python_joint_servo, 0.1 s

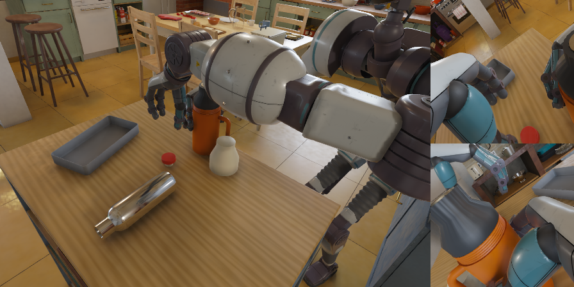R joints 34 35 9 128 77 -63 49, 611 -192 112, 3 92 -40, 100 -4 0, 87, tips 22 8 154, 30 117 157, 6 113 155. L joints 129 23 -91 92 96 -55 2, 753 -147 178, 1 1 -100, -39 92 0, 64, tips 21 -16 153, 34 -100 155, 9 -100 155. Torso joints 379. Base. Camera 922 501 581, -36 -72 -60, -91 41 5
right.servo_j([0.587, 0.607, 0.163, 2.237, 1.343, -1.105, 0.853])
right.gripper.move(0.087)
right.move_thumb(0.022, 0.008, 0.154)
right.move_index(0.030, 0.117, 0.157)
right.move_middle(0.006, 0.113, 0.155)
left.servo_j([2.251, 0.401, -1.585, 1.599, 1.667, -0.962, 0.033])
left.gripper.move(0.064)
left.move_thumb(0.021, -0.016, 0.153)
left.move_index(0.034, -0.100, 0.155)
left.move_middle(0.009, -0.100, 0.155)
torso.move(0.379)
base.move(0.000, 0.000, 0.000)

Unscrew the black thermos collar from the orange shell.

right.servo_j([0.594, 0.610, 0.164, 2.242, 1.343, -1.109, 0.862])
right.gripper.move(0.073)
right.move_thumb(0.024, 0.044, 0.150)
right.move_index(0.029, 0.105, 0.159)
right.move_middle(0.006, 0.098, 0.154)
left.servo_j([2.301, 0.391, -1.530, 1.576, 1.776, -1.037, -0.062])
left.gripper.move(0.065)
left.move_thumb(0.021, -0.015, 0.153)
left.move_index(0.034, -0.101, 0.155)
left.move_middle(0.009, -0.101, 0.155)
torso.move(0.376)
